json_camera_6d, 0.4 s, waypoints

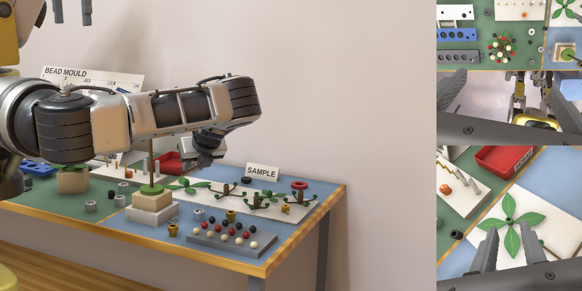R -65 52 1447, -26 48 84, 93 -9 34, 30. L -358 -309 1373, 0 96 28, 74 19 -65, 110. Base. Camera 527, 0 -96 -28
{"right": {"position": [-0.065, 0.052, 1.447], "rotation": [-0.237, -0.873, 0.426, 0.935, -0.085, 0.344], "gripper": 0.030}, "left": {"position": [-0.358, -0.309, 1.373], "rotation": [0.672, -0.205, 0.711, 0.740, 0.190, -0.645], "gripper": 0.110}, "base": [0.000, 0.000, 0.000]}

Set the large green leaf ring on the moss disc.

{"right": {"position": [-0.083, 0.057, 1.488], "rotation": [-0.195, -0.868, 0.457, 0.961, -0.076, 0.266], "gripper": 0.030}, "left": {"position": [-0.358, -0.309, 1.373], "rotation": [0.673, -0.204, 0.711, 0.740, 0.189, -0.646], "gripper": 0.110}, "base": [0.000, 0.000, 0.000]}
